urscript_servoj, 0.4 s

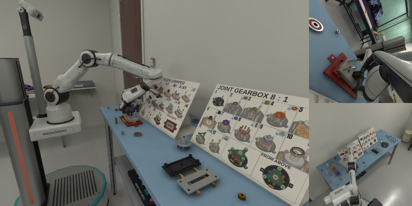R joints 35 43 68 -73 159 68, 464 -284 48, -4 46 -89, -100 2 5, 6, tips 25 46 155, 26 82 156, 9 64 89, -15 61 80, -31 59 72. Torso joints 417. Base. Camera 160 -1260 387, 43 86 -26, 89 -45 -1
servoj([0.6115, 0.7471, 1.1793, -1.2755, 2.7710, 1.1813])
rq_move(244)
set_thumb([0.025, 0.046, 0.155])
set_index([0.026, 0.082, 0.156])
set_middle([0.009, 0.064, 0.089])
set_ring([-0.015, 0.061, 0.080])
set_little([-0.031, 0.059, 0.072])
set_torso([0.417])
set_base([0.000, 0.000, 0.0000])

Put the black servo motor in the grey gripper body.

servoj([0.6116, 0.7553, 1.1872, -1.2283, 2.7177, 1.2307])
rq_move(255)
set_thumb([0.026, 0.053, 0.152])
set_index([0.027, 0.074, 0.152])
set_ring([-0.015, 0.061, 0.079])
set_little([-0.030, 0.059, 0.072])
